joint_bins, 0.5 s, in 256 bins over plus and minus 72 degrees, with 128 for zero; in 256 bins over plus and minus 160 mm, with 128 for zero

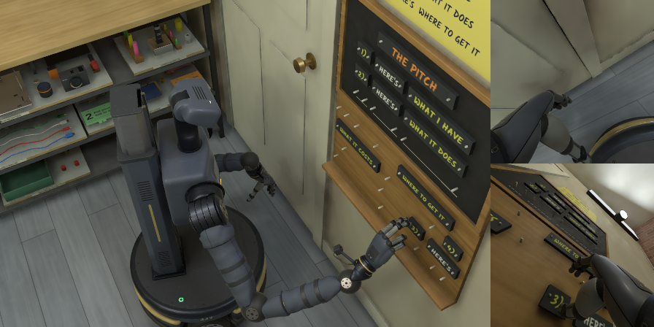R joints 18 38 11 94 -20 23 68, 627 -405 767, 96 29 2, -2 -1 100, 61, tips 15 9 124, 24 85 125, 6 85 125, -10 40 66, -21 39 60. L joints -17 16 -21 132 -5 -100 47, 293 169 333, -32 -13 -94, -86 -36 35, 96, tips 15 12 123, 21 -106 124, 4 -106 125, -13 -107 122, -28 -104 102. Torso joints 272. Base. Camera 72 -1356 2207, 7 67 -73, 98 -17 -6

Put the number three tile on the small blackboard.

138 122 122 115 125 133 122 163 128 128 128 128 128 128 128 128 128 128 128 128 128 128 128 128 128 128 128 128 128 128 255 128 128 128 128 128 128 128 128 128 128 128 128 128 128 128 127 128 128 128
